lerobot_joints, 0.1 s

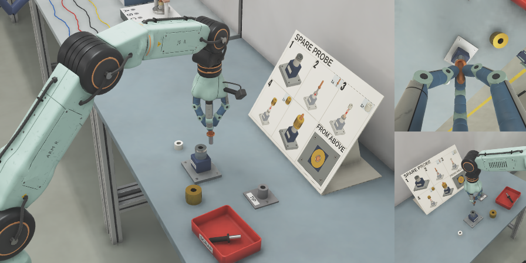R joints -35 28 69 -6 74 -160, 470 317 171, 1 1 -100, -96 -27 -1, 6, tips 0 -11 146, 11 6 146, -9 5 147. Torso joints 179. Camera 201 -1008 1066, 14 81 -56, 98 -19 -2
{"j1.pos": -34.6, "j2.pos": 27.7, "j3.pos": 69.4, "j4.pos": -6.3, "j5.pos": 73.5, "j6.pos": -159.8, "grip.pos": 4, "thumb_x.pos": 0.0, "thumb_y.pos": -10.6, "thumb_z.pos": 145.9, "index_x.pos": 10.7, "index_y.pos": 5.9, "index_z.pos": 146.1, "middle_x.pos": -8.8, "middle_y.pos": 5.0, "middle_z.pos": 146.7, "t1.pos": 179.3}

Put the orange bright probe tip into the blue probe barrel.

{"j1.pos": -37.2, "j2.pos": 27.7, "j3.pos": 71.0, "j4.pos": -6.3, "j5.pos": 72.5, "j6.pos": -160.1, "grip.pos": 0, "thumb_x.pos": 0.0, "thumb_y.pos": 1.0, "thumb_z.pos": 139.1, "index_x.pos": -5.2, "index_y.pos": -3.0, "index_z.pos": 136.2, "middle_x.pos": 7.9, "middle_y.pos": -4.1, "middle_z.pos": 135.8, "t1.pos": 179.3}
